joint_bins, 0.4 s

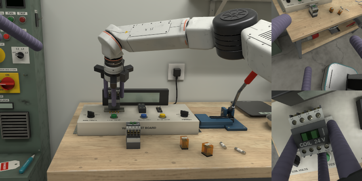R joints 111 39 57 57 70 86 7, 817 -462 111, 26 -26 -93, -28 -94 19, 53. L joints 156 42 35 111 19 -49 146, 557 40 333, 13 -83 -54, -86 -36 35, 116. Torso joints 720. Camera 113 225 389, 63 -73 -24, -75 -66 2

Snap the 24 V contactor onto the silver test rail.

120 128 130 126 130 121 131 89 127 127 128 127 128 128 128 255 128
